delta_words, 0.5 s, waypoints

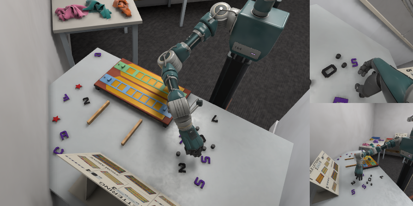R 213 875 426, 0 100 0, 62 0 -78, 28, tips 15 26 125, 24 68 125, 6 68 126, -10 40 66, -22 39 60. Base. Camera 886, 5 79 61, 100 -6 0

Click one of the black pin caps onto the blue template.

R left 30 up 3 near 6 tipaway 0 close 1t500500500i500499500m500500500r500500499l500500500 B500500500
